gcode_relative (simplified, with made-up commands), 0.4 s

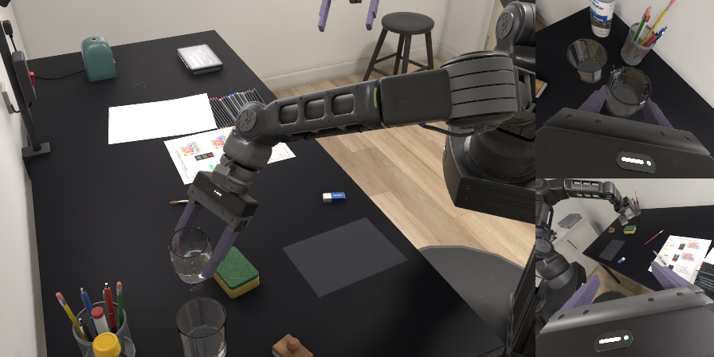R 474 -95 293, -9 84 -54, 99 0 -16, 110. L 541 602 108, 29 52 -80, 94 -28 16, 71. Camera 163 1155 766, 31 -74 -60, -93 -38 -1

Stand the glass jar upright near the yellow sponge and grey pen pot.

T1 G91 G1 X0.0 Y-0.1 Z0.0
T2 G91 G1 X77.9 Y-27.1 Z-6.5 A9.1 B3.5 C-11.8 S60.8
